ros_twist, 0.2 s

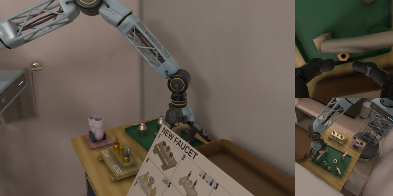R 851 -63 855, 4 1 -100, 99 14 4, 36, tips 0 -31 158, 30 123 159, 0 28 160, -30 122 160. Camera 597 -1047 1453, 11 93 -36, 99 -12 -1

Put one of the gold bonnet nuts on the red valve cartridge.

twist: {linear: {x: 0.002, y: 0.000, z: -0.102}, angular: {x: 0.00, y: 0.00, z: -0.08}}
gripper: {position: 0.035}
thumb: {thumb_x: 0.000, thumb_y: 0.000, thumb_z: 0.000}
index: {index_x: 0.000, index_y: 0.000, index_z: 0.000}
middle: {middle_x: 0.000, middle_y: 0.000, middle_z: 0.000}
ring: {ring_x: 0.000, ring_y: 0.000, ring_z: 0.000}
